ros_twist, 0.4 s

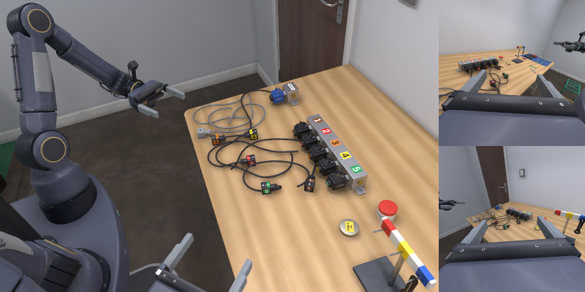R 380 -332 291, 78 62 -8, 62 -78 -1, 110. L 435 234 232, 52 -85 -9, -84 -53 11, 110. Camera 351 -639 835, 17 70 -69, 92 -37 -15

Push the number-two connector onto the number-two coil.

right_twist: {linear: {x: 0.091, y: 0.113, z: -0.076}, angular: {x: -0.18, y: 0.22, z: 0.23}}
right_gripper: {position: 0.070}
left_twist: {linear: {x: -0.001, y: 0.000, z: 0.000}, angular: {x: 0.00, y: 0.00, z: 0.00}}
left_gripper: {position: 0.110}
